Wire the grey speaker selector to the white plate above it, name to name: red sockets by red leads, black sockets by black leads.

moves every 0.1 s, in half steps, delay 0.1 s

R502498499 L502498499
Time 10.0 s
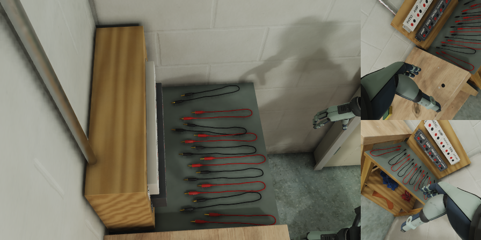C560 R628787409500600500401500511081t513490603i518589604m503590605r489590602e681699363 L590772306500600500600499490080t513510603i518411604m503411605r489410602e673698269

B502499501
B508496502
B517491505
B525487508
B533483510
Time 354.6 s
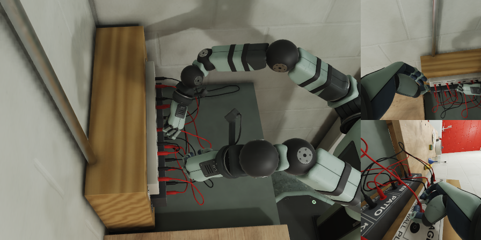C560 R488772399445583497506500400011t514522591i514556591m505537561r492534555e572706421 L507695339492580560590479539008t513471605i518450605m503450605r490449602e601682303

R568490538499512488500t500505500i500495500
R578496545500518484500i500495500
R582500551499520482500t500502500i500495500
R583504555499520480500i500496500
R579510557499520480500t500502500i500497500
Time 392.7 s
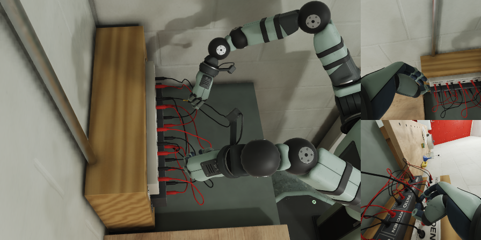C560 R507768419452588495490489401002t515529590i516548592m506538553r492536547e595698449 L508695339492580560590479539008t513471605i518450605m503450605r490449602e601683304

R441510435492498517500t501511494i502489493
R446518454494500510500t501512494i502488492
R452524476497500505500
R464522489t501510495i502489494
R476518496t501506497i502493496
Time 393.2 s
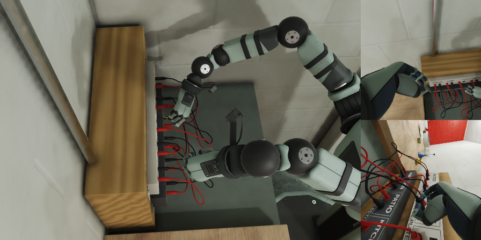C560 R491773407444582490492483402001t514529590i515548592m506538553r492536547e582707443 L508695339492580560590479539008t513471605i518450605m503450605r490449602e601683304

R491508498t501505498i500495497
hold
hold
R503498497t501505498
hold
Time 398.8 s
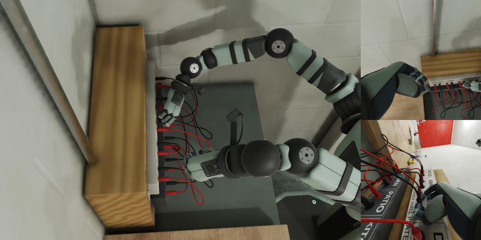C560 R483773406444579477496469405002t515529590i516548592m506538553r492536547e575721445 L508695339492580560590479539008t513471605i518450605m503450605r490449602e601683304

hold
Rt500510496i501489494
Rt500503499i500496498
Rt500499500i498501500
R501498496i496502500
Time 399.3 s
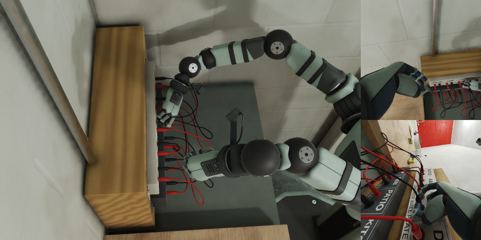C560 R482773406443579477495469405002t515528590i518548592m506538553r492536547e574722444 L508695340492580560590479539008t513471605i518450605m503450605r490449602e601683304

Rt500499500i499501500
Rt500499500i500501500
Rt500497500i500503500
Rt499494500i499507499m500499503r500499502
Ri499505499m500499506r500499504
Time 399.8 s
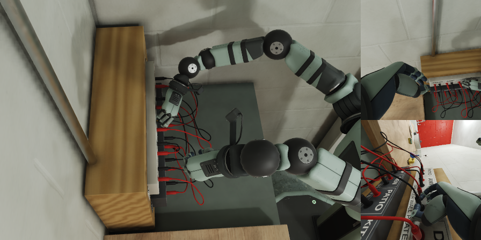C560 R482773406443579477495469405007t515525590i516551592m506538553r492536547e574722444 L508695339492580560590479539008t513471605i518450605m503450605r490449602e601683304

Rt499498501i499503500m500498506r500499504
Rt500502500m500500506r500499505
Rt500502500r500499504
R508498498m500500503r500499504
R515498500
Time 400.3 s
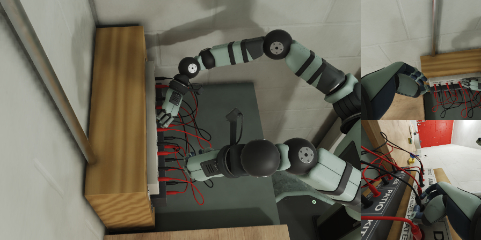C560 R482773406443579477495469405011t515523590i515556592m506537561r492534554e574722444 L508695339492580560590479539008t513471605i518450605m503450605r490449602e601683304

R519496501t500501500i500498500
R527496501i500498499
R531498500t501506498i501494497m500500498r500500498
R522498498t500501500i500499500m500501500r499500500
R510498497t500504499i500496499m500500499r500500499
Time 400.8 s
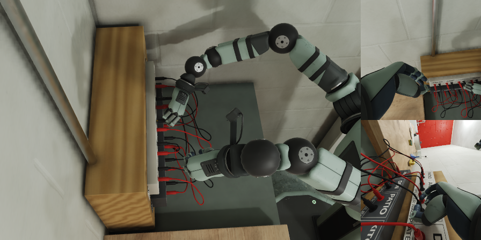C560 R488773407443579477495469405005t515526590i515552590m506536561r492534555e578718446 L508695339492580560590479539008t513471605i518450605m503450605r490449602e601683304

Rt499499501i499502501m500500501r500500501
Rt500499501
Rt500498501
hold
hold
hold
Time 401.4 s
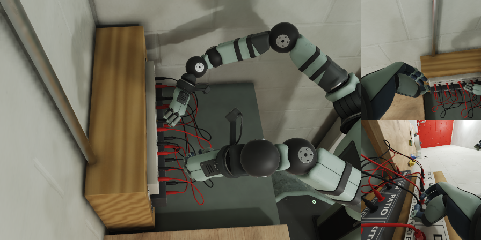C560 R488773407443579477495469405007t515525591i515553591m506536562r492534555e578717447 L508695339492580560590479539008t513471605i518450605m503450605r490449602e601683304

R503498497
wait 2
R505498497t500502500i500499500
Rt500505500i501496501
Rt500505500
R503500497i501495500
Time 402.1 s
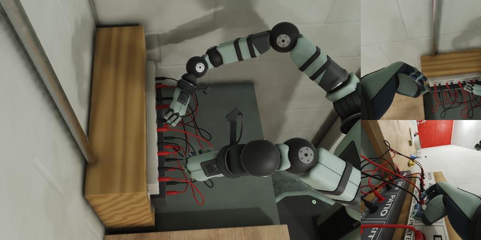C560 R488773407443579477495469405003t515528591i515551592m506536562r492534555e578717447 L508695339492580560590479539008t513471605i518450605m503450605r490449602e601683304

Rt500502500i500494500
Rt500502500i500495500
Rt500503500i500495500
Rt500503498i501495497
Rt502513491i503487490m500500498r500500498
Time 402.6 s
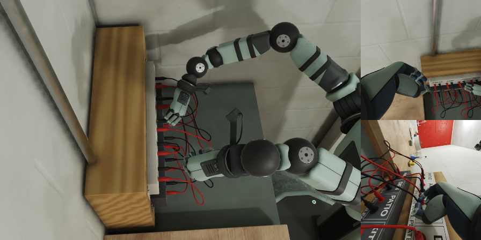C560 R488773406443579477495469405000t515531591i515546593m506536562r492534555e578717447 L508695339492580560590479539008t513471605i518450605m503450605r490449602e601683304

Rt504522484i506479482m500500497
Rt504524482i506477480r500500497
R501496498m500500497
R499496498r500500498
R496496499t504525481i506477479m500500497r500500498
R489496497r500500498
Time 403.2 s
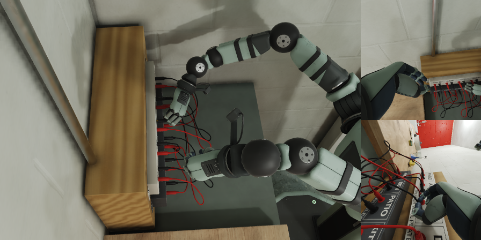C560 R488773406444579477495469405000t515530591i516545593m506536558r492534552e578717447 L508695339492580560590479539008t513471605i518450605m503450605r490449602e601683304

R482494496
R476496496m500500498r500500498
R472498497
hold
Rm500501498r500501498
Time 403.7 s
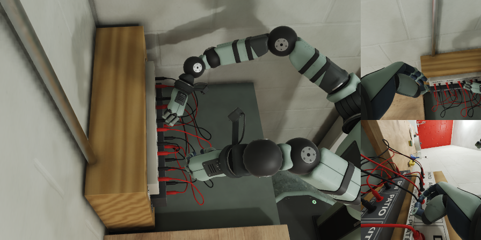C560 R487773406444580477496469405000t516530591i516544592m506536555r492534549e576720445 L509695339492580560590480539008t513471605i518450605m503450605r490449602e600683304

hold
hold
R491498498i505478481r500501499
R499498498t501519487i503485487m500500502r500500502
R501496498501502502500t499505496i500499496m500499506r500499504
R503496497t499495499i499510499m500499508r500499507
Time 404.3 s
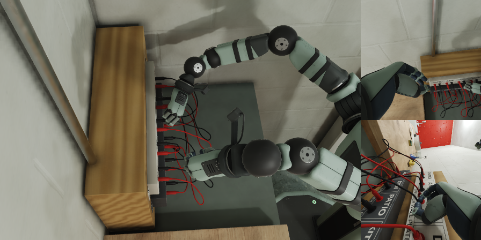C560 R487773406444579477496469405000t516530591i516544592m506537553r492535547e576719445 L508695339492580560590479539008t513471605i518450605m503450605r490449602e600683304

R505492497t498492500i498511500m499500505r500499506
R509486495t499491501i499511502m499501503
R520478497t499495501i499504501m500500502r500500502
R533468500502500499500t500499500m500500502
R548468500515496500500
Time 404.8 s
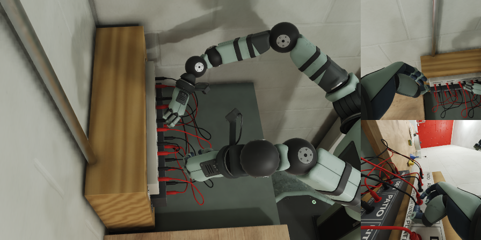C560 R488771406443579477495469405012t514522591i515556592m505537561r492534555e579715446 L508695339492580560590479539008t513471605i518450605m503450605r490449602e601683304

R560470499527492501500
R564472498533490501500
R564478500533490501500
R559484505525498508500
R550488509515506517500
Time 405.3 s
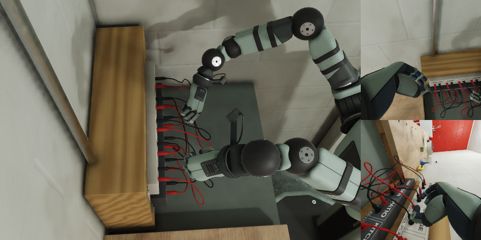C560 R503763407443582492502492400011t514523590i514556592m505537562r492534555e591696441 L508695339492580560590479539008t513471605i518450605m503450605r490449602e601683304

R544492511504514524500e552470509
R540496512497518528500e551484522
R539498514493520529500e545492523
R536498511496520530500e539496523
R537496507498520530500e533500522
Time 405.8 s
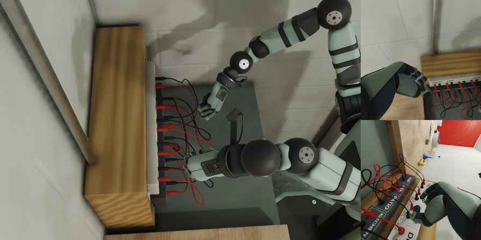C560 R514761411426567504490495401011t514523590i514556592m505537562r492534555e606688443 L508695340492580560590479539008t513471605i518450605m503450605r490449602e601683304

R538494504497518526500e527500518
R539492500498506509500e519484487
R541488497501492489500e509460440
R540484494504484476500e502454415
R539482490504480470500e499464418
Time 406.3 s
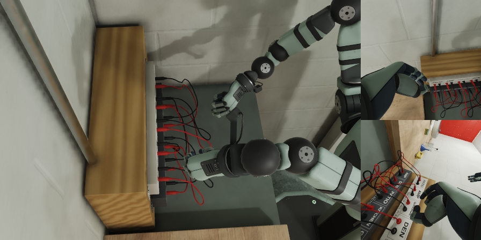C560 R524759412419557509482491402011t514523590i514556592m505537562r492534555e613683441 L508695340492580560590479539008t513471605i518450605m503450605r490449602e601683304

R538482488504480468500e497476433
R538482488506480469500e496484447
R536484488507480471500e496490460
R534484489505482474500e495494472
R521490492504488484500
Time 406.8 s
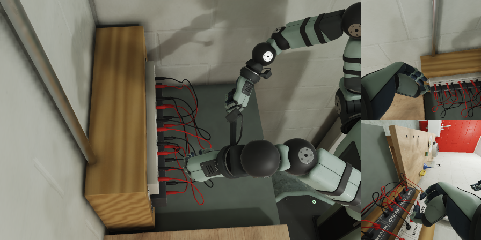C560 R536755409439579499502499400011t514523590i514556592m505537562r492534555e614676422 L508695339492580560590479539008t513471605i518450605m503450605r490449602e601683304

R507496496
hold
hold
hold
hold
